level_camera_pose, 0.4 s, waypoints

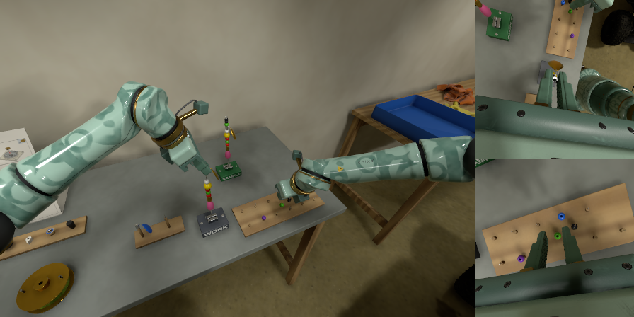R 156 546 442, -16 89 43, 95 1 32, 24. L -83 364 378, 41 90 17, 39 0 -92, 9. Base. Camera 1463, 0 66 75, 100 0 0
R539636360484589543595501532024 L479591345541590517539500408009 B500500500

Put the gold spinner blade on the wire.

L479597345541590517539500408007
